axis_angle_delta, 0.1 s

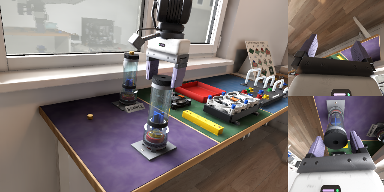R 221 -163 214, 0 1 -100, -59 -81 -1, 70. L 522 164 284, 0 0 -100, 0 -100 0, 94. Base. Camera 752 -178 360, -93 -6 -36, -10 99 10

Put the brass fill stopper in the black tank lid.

right position: 0.1 0.0 1.4; gripper: 4.1
left position: 0.0 0.0 0.0
base: 0.0 0.0 0.0
